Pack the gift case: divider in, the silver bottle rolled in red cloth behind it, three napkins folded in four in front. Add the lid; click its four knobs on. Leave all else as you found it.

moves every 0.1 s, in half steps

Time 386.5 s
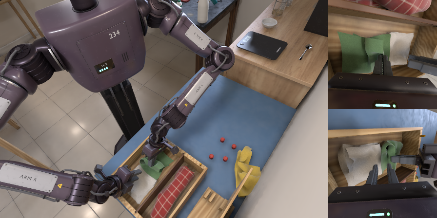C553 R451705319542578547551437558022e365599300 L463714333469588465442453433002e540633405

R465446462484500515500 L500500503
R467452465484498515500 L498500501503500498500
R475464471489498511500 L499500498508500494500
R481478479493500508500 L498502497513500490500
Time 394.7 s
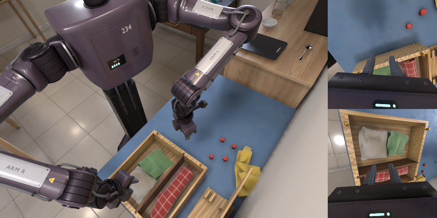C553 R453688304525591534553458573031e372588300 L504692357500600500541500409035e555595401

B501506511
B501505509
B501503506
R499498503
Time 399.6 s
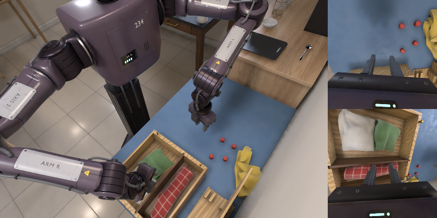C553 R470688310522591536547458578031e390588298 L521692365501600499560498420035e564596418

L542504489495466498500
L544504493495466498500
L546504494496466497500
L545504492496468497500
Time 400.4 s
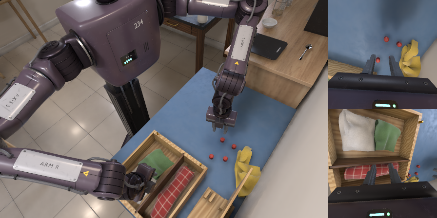C553 R469688309522591536547458578031e389588298 L542695359506600494593493464035e566598425

L544504488495468498500
L543506487495468498500
L540508481495468498500
L536510474493468499500
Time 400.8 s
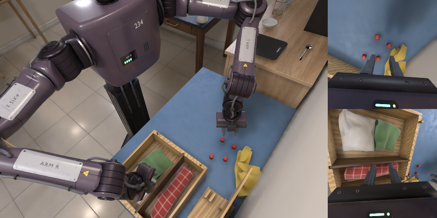C553 R470688309522591536547458578031e389588298 L551697355508599492599491489035e566599426

L533510469493468499500
L534512466494466501500
L534512466494466501500
L532512467493468499500
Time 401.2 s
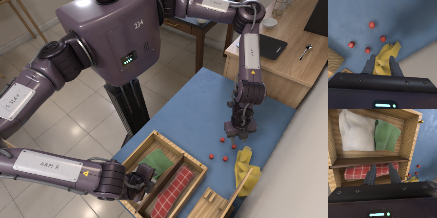C553 R469688309522591536547458578031e389588298 L558699348510599490599491512035e564602422

L532512467493468499500
L535512468493468499500
L535512468493468499500e484510470
L535512468491468500500
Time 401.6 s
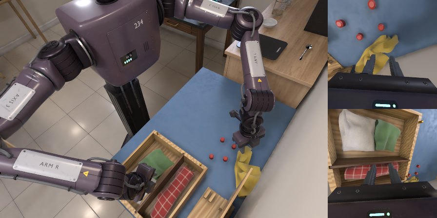C553 R470688309522591536547458578031e389588298 L567703339513598488591493540035e562605417

L534512466491468500500
L531518468494472501500
L527522470496478500500
L519520476497486499500
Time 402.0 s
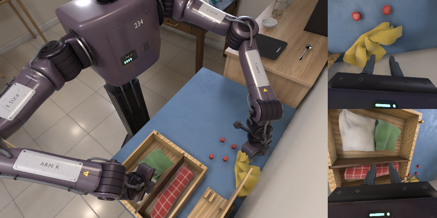C553 R469688309522591536547458578031e389588298 L574708331515598487582495557035e557609410

L510516485497494499500
L504506495
L501500502
hold
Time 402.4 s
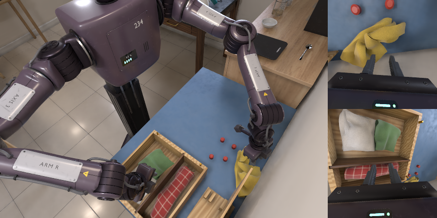C553 R469688309522591536547458578031e389588298 L575709329516598486581495559035e555611407

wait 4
L499500503
hold
hold
L499498503
hold
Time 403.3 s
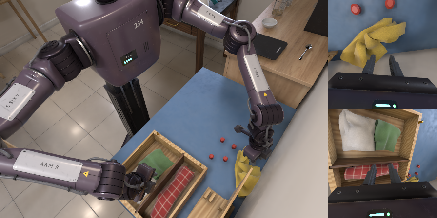C553 R469688309522591536547458578031e389588298 L575710329516598486581495559035e555611407

L499502503500498500503
L501508502499496503500
L502518499497492504504
L504528498495488507500
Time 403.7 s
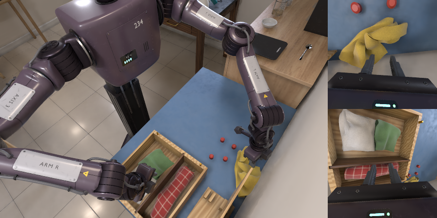C553 R469688309522591536547458578031e389588298 L575711329515598486580497561039e553613406

L505532497495488507500
L506532499497490506500
L504528498497494504500
L501522502
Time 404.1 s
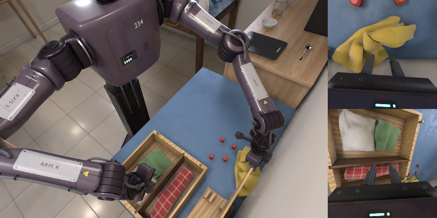C553 R470688309522591536547458578031e389588298 L576719327511598484574503567039e549617403

L501516502
L499516503
L500512504
L500506504
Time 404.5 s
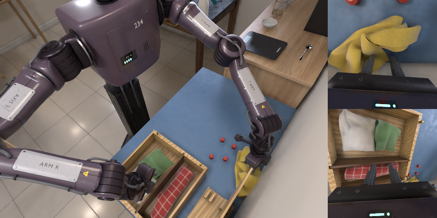C553 R469688309522591536547458578031e389588298 L577723327511598484574503567039e546620400

L500502504
hold
hold
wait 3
L497496506
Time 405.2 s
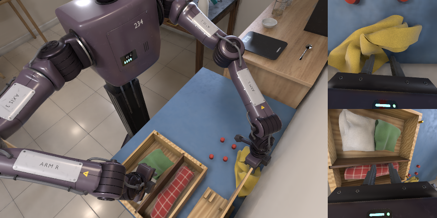C553 R469688309522591536547458578031e389588298 L577724327511598484574502567039e545620400

L497496508
hold
hold
hold
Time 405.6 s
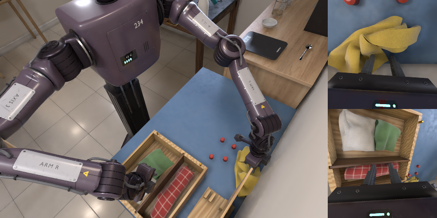C553 R469688309522591536547458578031e389588298 L577724327511598484574502567039e546620401

L498498501
L498502501
L498504501
L496504502
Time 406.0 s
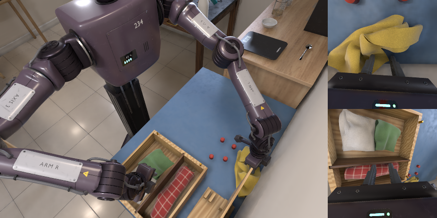C553 R469688309522591536547458578031e389588298 L577724327511598484574502567039e544620399

L497502504
L499504507
L498504505
L498506505
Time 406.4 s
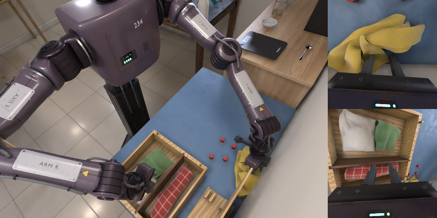C553 R469688309522591536547458578031e389588298 L577725326511598484574503567039e542621398

hold
hold
hold
L498504505
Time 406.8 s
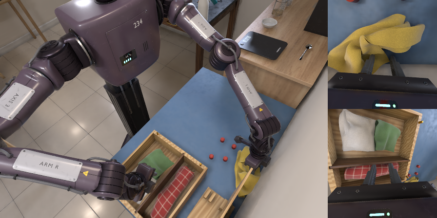C553 R469688309522591536547458578031e390588298 L577725326511598484574502567039e542621397

L498504505498500501494
hold
L498504505498500501489
L497502504
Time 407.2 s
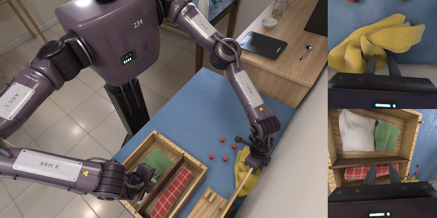C553 R469688309522591536547458578031e390588298 L577725326511598483574503567028e543621398

L496502505498500501494
hold
L498504505500500500496
hold
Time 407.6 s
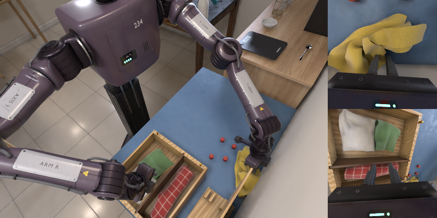C553 R469688309522591536547458578031e389588298 L577725326510598483574504567018e543621398

L497504506498500501494
hold
L499504507501500502497
L498506505
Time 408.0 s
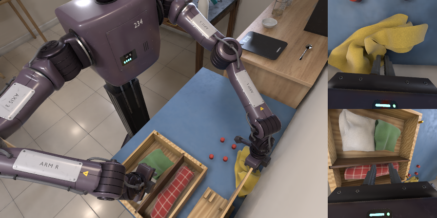C553 R469688309522591536547458578031e389588298 L576725326510598482574505567009e543621398

L498506505500500500495
hold
L497504508
hold
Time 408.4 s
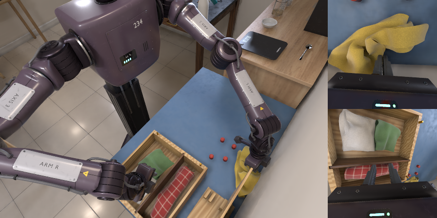C553 R469688309522591536547458578031e390588298 L576725325510598482574505567002e543621399

hold
hold
hold
hold
L499506507
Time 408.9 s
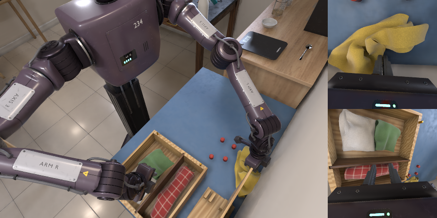C553 R469688309522591536547458578031e389588298 L576725325510598482574505567002e543621399

hold
hold
L497504508
hold
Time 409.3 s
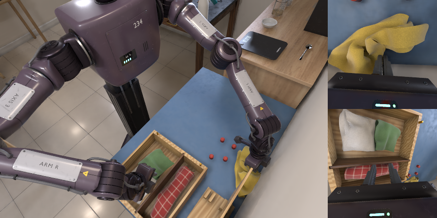C553 R469688309522591536547458578031e390588298 L576725325510598482574505567002e543621399

L497506508
hold
hold
L497504508
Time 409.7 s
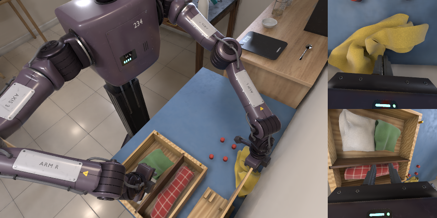C553 R469688309522591536547458578031e390588298 L576725325510598482574505567002e543621399

hold
L499506507
hold
hold
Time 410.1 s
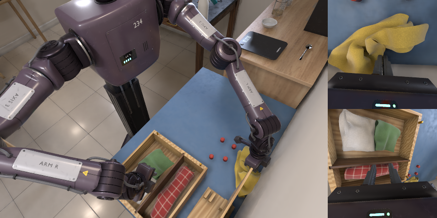C553 R469688309522591536547458578031e389588298 L576725325510598482574505567002e543621398

L497504508
hold
L497506508
hold
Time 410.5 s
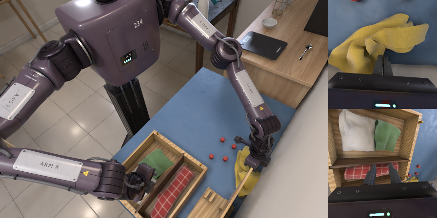C553 R469688309522591536547458578031e390588298 L576725325510598482574505567002e543621399

hold
L497504508
hold
L499506507
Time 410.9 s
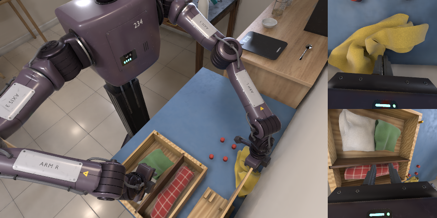C553 R469688309522591536547458578031e389588298 L576725325510598482574505567002e544621399

hold
hold
L497504508
hold
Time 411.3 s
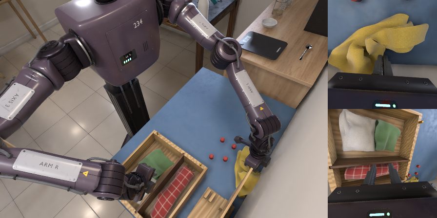C553 R469688309522591536547458578031e390588298 L576725325510598482574505567002e543621399

hold
hold
hold
hold
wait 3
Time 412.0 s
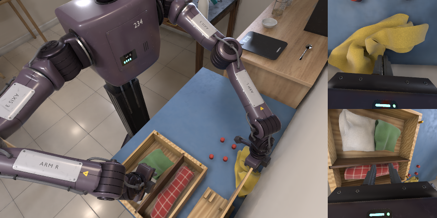C553 R469688309522591536547458578031e389588298 L576725325510598482574505567002e543621399

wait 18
L498498505502500499500
L497496508504500498500
L498488510504500495500
L498476513505500493500
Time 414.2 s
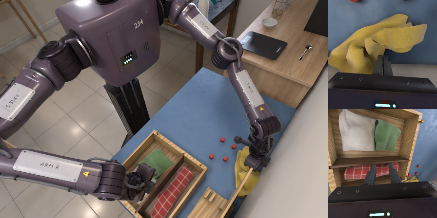C553 R470688309522591536547458578031e389588298 L576724326511598484574503568002e544621399

L496462513505500493500
L495452512503500494500
L497444511500500496500
L497438511
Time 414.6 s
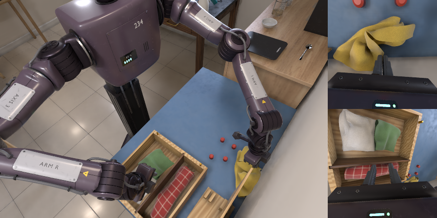C553 R469688309522591536547458578031e389588298 L576714328516598486574497568002e551616405

L496436509499500498500
L496434509
L496434509497500499500e520470517
L496434509497500499500e518466513
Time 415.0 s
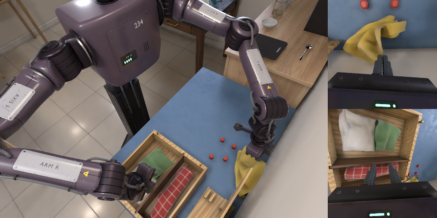C553 R469688309522591536547458578031e389588298 L575700329518597485574497568002e558609410

L497436511499500498500
L497436508499500498500
L497436508
L497434508499500498500
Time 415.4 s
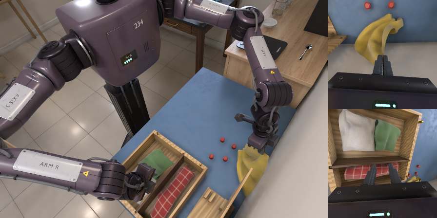C553 R469688309522591536547458578031e389588298 L574686330519597484573497568002e561602414

L500434509
L499434507497500499500e505462502
L497434508e504446500
Re508498498 L497434508499500498500e503440501
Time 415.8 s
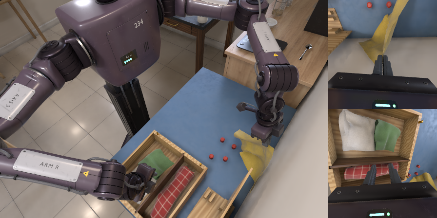C553 R470688309522591536547458578031e389588298 L574671331520596482573497568002e563593417

L497436508498500496500e499438498
L497436508e496438502
L498434510499500498500e495438507
L499434512499500498500e492440506
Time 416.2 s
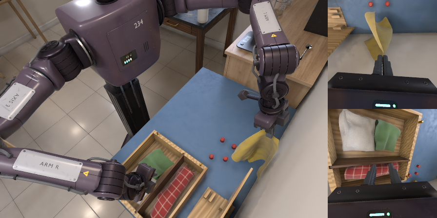C553 R469688309522591536547458578031e389588298 L574657333522596481573497568002e563579419

L497434511497500499500e489440506
L497436511496500497500e487438509
L498434513e482438509
L498434513499500498500e481444508
